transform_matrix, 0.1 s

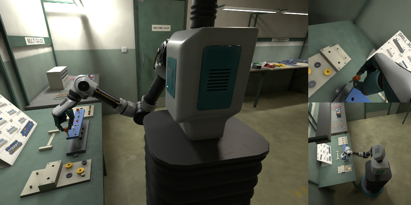R 488 -261 177, 2 0 -100, 91 41 2, 3, tips 15 35 124, 15 61 125, 7 45 63, -10 43 56, -22 42 51. Base. Camera 198 423 555, -16 -91 -38, -98 18 0
matrix: -0.406 0.914 0.019 0.488 0.914 0.406 0.005 -0.261 -0.004 0.020 -1.000 0.177; gripper: 0.003; thumb: 0.015 0.035 0.124; index: 0.015 0.061 0.125; middle: 0.007 0.045 0.063; ring: -0.010 0.043 0.056; little: -0.022 0.042 0.051
base: 0.000 0.000 0.000

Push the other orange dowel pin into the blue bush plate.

matrix: -0.271 0.962 0.026 0.477 0.963 0.271 0.009 -0.299 0.002 0.027 -1.000 0.189; gripper: 0.000; thumb: 0.016 0.043 0.121; index: 0.016 0.054 0.123; middle: 0.007 0.045 0.062; ring: -0.010 0.042 0.056; little: -0.021 0.042 0.051
